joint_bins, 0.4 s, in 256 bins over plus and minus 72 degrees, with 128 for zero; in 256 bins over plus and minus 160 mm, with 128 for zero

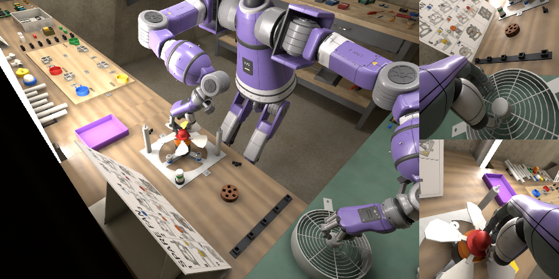R joints 110 0 -105 99 71 -109 153, 417 36 110, -2 0 -100, 58 -81 -1, 9, tips 7 36 121, 23 64 125, 6 57 122, -10 43 56. L joints 124 85 -128 52 146 -72 -99, 365 595 103, 0 0 -100, -64 77 0, 43, tips 15 -18 125, 23 -75 125, 6 -76 125, -10 -40 66. Torso joints 472. Base. Camera 841 567 727, -52 -49 -70, -72 70 4

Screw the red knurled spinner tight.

128 128 128 128 128 128 128 24 116 117 132 129 138 131 128 129 128 128 128 128 128 128 128 128 128 128 128 112 128 128 128 128 128 128 128 128 128 128 128 128 128 128 128 128
